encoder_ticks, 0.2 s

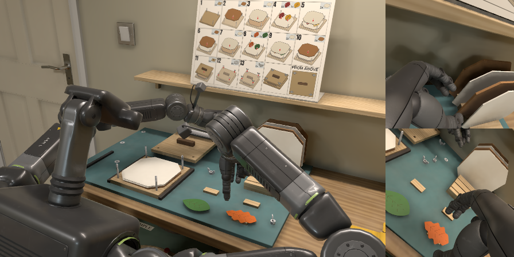R joints 152 68 -80 129 101 -93 54, 433 -235 124, 0 0 -100, 99 17 0, 63, tips 15 8 124, 24 85 126, 6 86 125, -9 40 66, -21 39 59. L joints 130 13 -96 66 99 -32 78, 732 -129 124, -2 -84 -54, -100 1 2, 37, tips 15 -21 124, 24 -73 125, 6 -73 125, -10 -40 66, -22 -39 59. Torso joints 56. Base. Camera -238 -512 578, 80 46 -39, 49 -87 -1
3778,2823,1135,3518,3192,988,2665,63,15,8,124,24,85,126,6,86,125,-9,40,66,-21,39,59,3531,2190,960,2798,3172,1687,2932,37,15,-21,124,24,-73,125,6,-73,125,-10,-40,66,-22,-39,59,56,0,0,2048

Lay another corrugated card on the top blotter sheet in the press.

3780,2822,1136,3517,3194,986,2666,62,15,8,124,24,86,125,6,86,125,-10,40,65,-21,39,59,3540,2175,934,2783,3185,1713,2925,37,15,-21,125,24,-73,126,6,-73,125,-10,-41,65,-21,-39,59,55,0,0,2048
